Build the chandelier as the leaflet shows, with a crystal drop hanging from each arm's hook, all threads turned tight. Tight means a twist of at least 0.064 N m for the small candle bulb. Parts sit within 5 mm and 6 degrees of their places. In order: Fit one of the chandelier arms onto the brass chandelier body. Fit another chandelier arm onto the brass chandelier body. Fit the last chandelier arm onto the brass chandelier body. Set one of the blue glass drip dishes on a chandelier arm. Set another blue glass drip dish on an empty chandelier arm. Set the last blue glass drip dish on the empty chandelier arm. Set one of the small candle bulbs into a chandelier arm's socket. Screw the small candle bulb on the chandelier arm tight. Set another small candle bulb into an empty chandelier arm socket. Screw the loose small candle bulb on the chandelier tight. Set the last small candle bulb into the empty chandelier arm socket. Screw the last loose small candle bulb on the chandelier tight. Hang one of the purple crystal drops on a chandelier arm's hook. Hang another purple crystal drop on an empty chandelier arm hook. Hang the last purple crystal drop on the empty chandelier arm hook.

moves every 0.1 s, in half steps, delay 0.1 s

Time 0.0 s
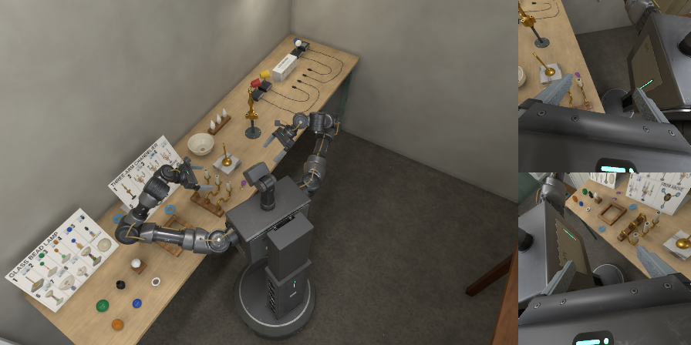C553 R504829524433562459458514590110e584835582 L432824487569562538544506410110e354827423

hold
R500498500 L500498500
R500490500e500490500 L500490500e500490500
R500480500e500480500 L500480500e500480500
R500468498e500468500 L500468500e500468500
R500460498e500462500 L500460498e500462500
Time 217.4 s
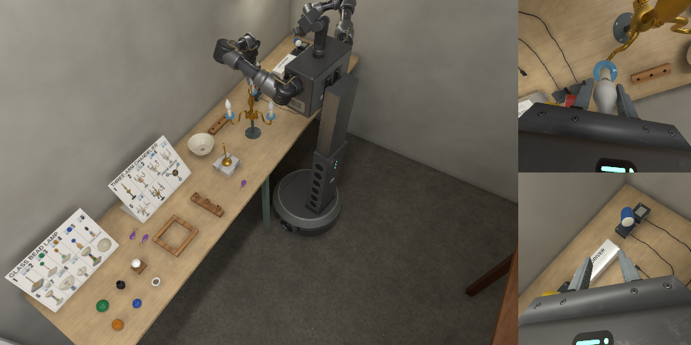C553 R556854813477577559594501535046e627777784 L479859693501600497408500462039e448768647

hold
L500500498500500500497
hold
L500500498500500500497
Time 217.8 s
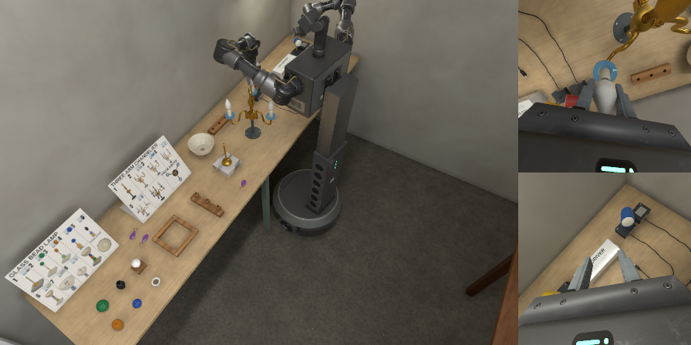C553 R556854813477577559594501535046e627777784 L479859693501600497408500462034e448768647

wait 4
L500500500
L500500500500508500500
L500500500500546498500
L500500500501586496500
L500500500503610496500e510478501
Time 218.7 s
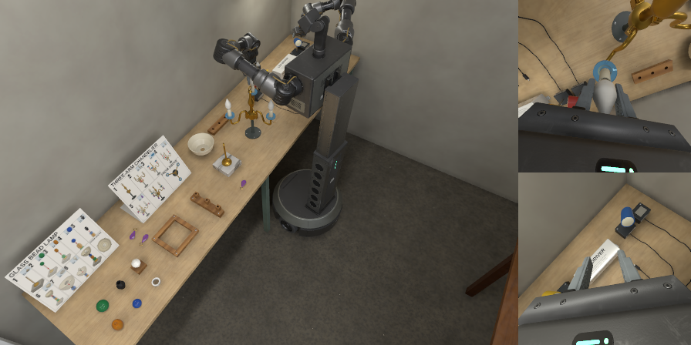C553 R556854813477577559594501535046e627777784 L479859693501600496402501481034e448768647

L500500498503618496500
L500500498503618496500
L500500498501618496500
L500500500501618496500
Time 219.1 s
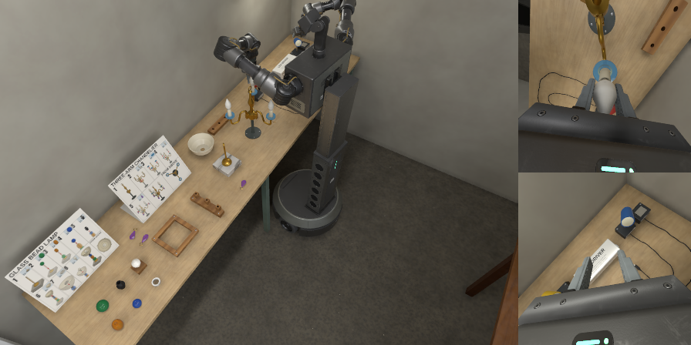C553 R556854813477577559594501535046e627777784 L479859693501600497413503549034e449764647

L500500500501618496500e512480504
L500500500503618496500
L500500500503618496500
L500500500503616496500e510480501
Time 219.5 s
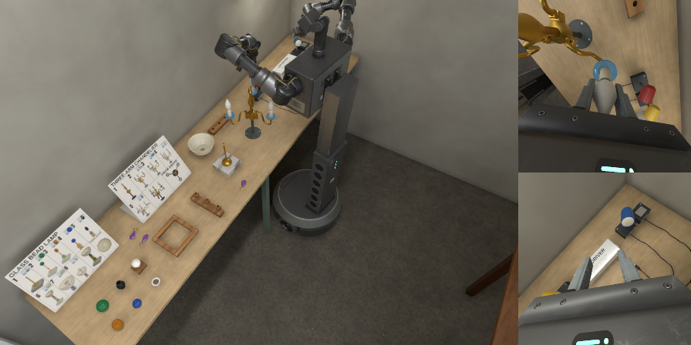C553 R556854813477577559594501535046e627777784 L479860693501600496476504597034e451761648

L500500500503618496500
L500500502503618494500
L500500502503616494500e512482502
L500500502503618496500
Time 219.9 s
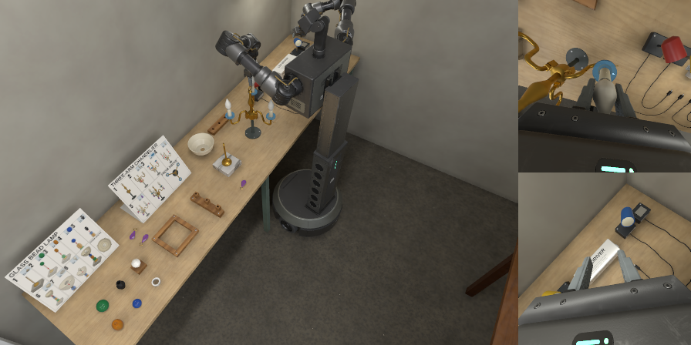C553 R556854813477577559594501535046e627777784 L479860693501600496554503584034e453758648

L500500500503616496500
L500500500503618496500
L500500502503618496500e514480504
L500500502503618494500
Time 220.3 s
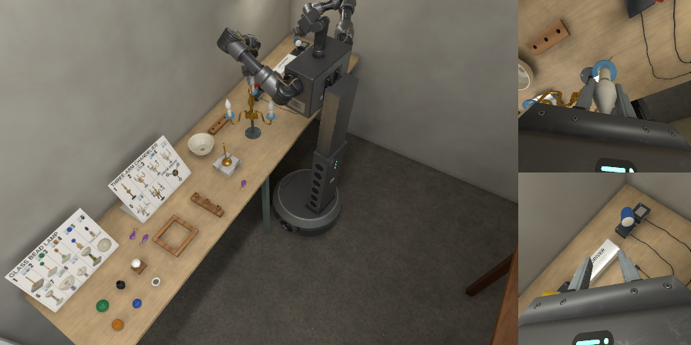C553 R556854813477577559594501535046e627777784 L479860693501600496598500518034e456754649

L502500500501608496511
L502500500501572496500
hold
L500500500500506500500
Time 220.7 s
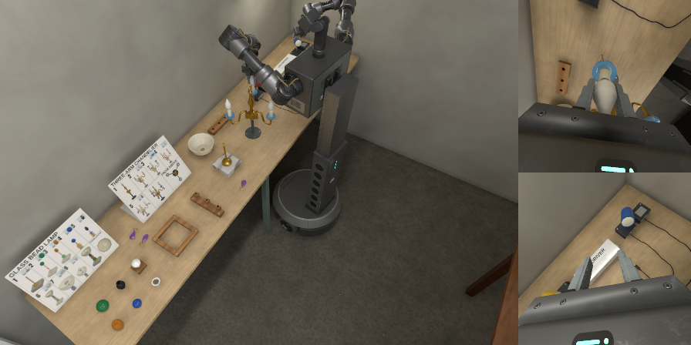C553 R556854813477577559594501535046e627777784 L479860693501600496586497448044e458751650

L498500500500494500500
L498500500500458502500e498502498
L500500500500420502500
L500500498499398504500
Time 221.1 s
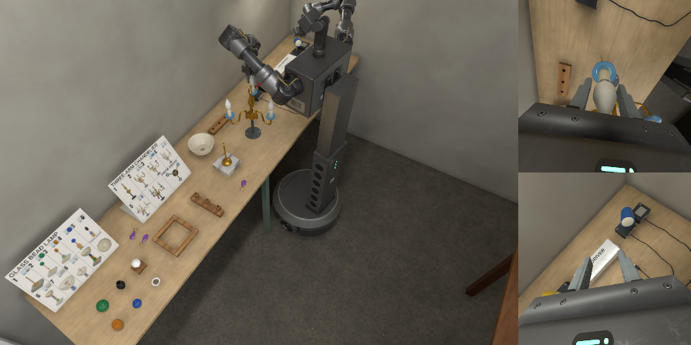C553 R556854813477577559594501535046e627777784 L479860693501600496590497457045e458751650

L500498498499394504500
L500500500497394504500e488512496
L500500500497394504500
L500500500497394504500
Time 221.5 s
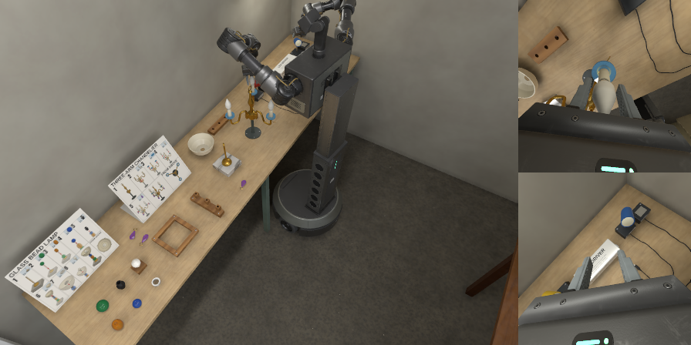C553 R556854813477577559594501535046e627777784 L479860693501600496593500536045e455755649

L500500500499402504500
L500500500500434502500
hold
hold
